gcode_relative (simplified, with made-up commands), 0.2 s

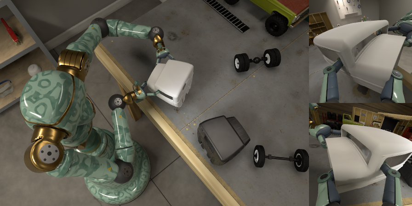R 332 179 135, 80 58 -13, 59 -77 25, 38, tips 0 -27 96, 0 22 95. L 368 262 135, 38 -91 -13, -91 -34 -25, 30, tips 0 23 94, 0 -18 95. Camera 444 -297 963, -12 43 -89, 99 12 -8

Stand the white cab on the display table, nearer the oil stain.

T1 G91 G1 X-10.1 Y16.4 Z0.3 A0.1 B0.0 C7.0 S22.0
T1 M100 (index) 0.0 1.0 0.7
T2 G91 G1 X-20.6 Y18.7 Z-0.6 A0.0 B0.1 C6.9 S14.9
